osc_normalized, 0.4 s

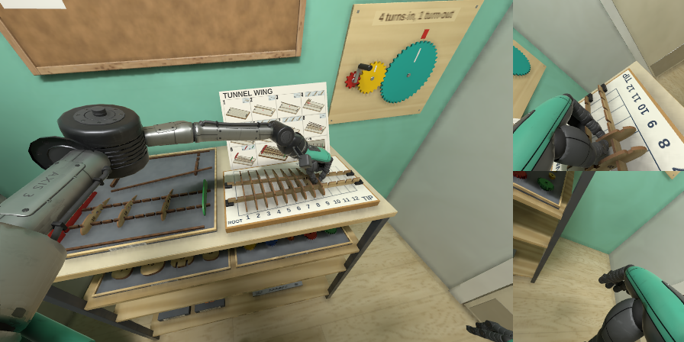R 301 -433 711, 0 0 -100, 100 0 0, 96, tips 15 -12 123, 21 106 124, 4 106 125, -13 107 122, -28 104 102. L 597 -42 907, 8 -13 -99, -50 85 -15, 0, tips 15 -40 124, 16 -54 125, 7 -45 64, -10 -42 58, -22 -41 52. Base. Head 15 30. Camera 156 24 1279, 74 23 -63, 26 -96 -4

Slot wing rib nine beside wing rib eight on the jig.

[0.000, 0.000, 0.000, 0.000, 0.000, 0.000, -1.00, 0.000, 0.000, 0.000, 0.000, 0.000, 0.000, 0.000, 0.000, 0.000, 0.000, 0.000, 0.000, 0.000, 0.000, 0.000, 0.003, 0.000, -0.014, -0.001, -0.005, 0.000, 1.00, 0.001, 0.025, 0.010, 0.001, -0.022, 0.010, 0.000, 0.000, 0.000, 0.000, 0.000, 0.000, 0.000, 0.000, 0.000, 0.000, 0.000, 0.000, 0.000, 0.000]
